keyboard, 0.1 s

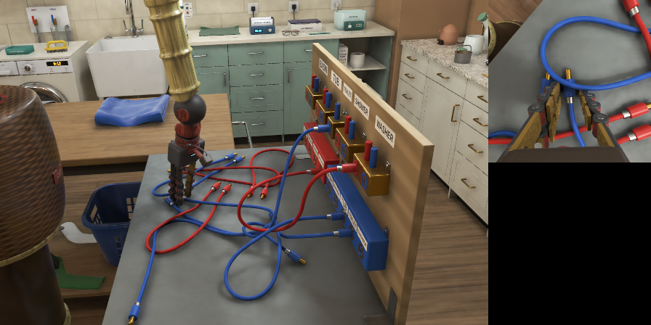R -200 638 1125, -18 97 16, 67 0 74, 30. Base. Camera 664, -2 44 90, 100 4 0

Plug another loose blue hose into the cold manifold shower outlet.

> x30
